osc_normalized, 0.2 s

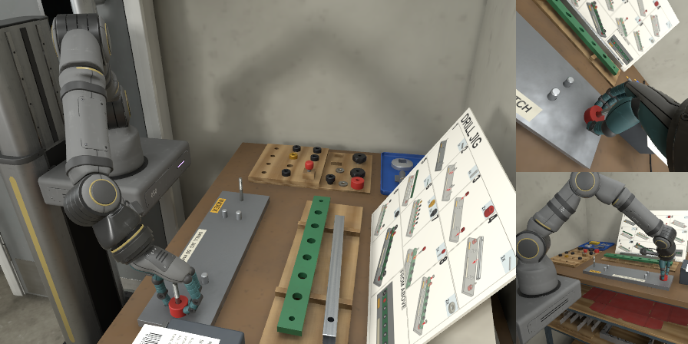R 398 -369 37, 0 0 -100, 100 -3 0, 25, tips 13 18 105, 20 56 105, 6 56 105. Base. Camera 666 -793 534, -25 84 -48, 96 26 -4

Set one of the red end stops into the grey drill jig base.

[0.002, 0.005, -0.001, 0.000, 0.000, 0.000, 0.32, 0.000, -0.044, 0.006, 0.006, 0.030, 0.006, 0.000, 0.030, 0.007, 0.000, 0.000, 0.000]
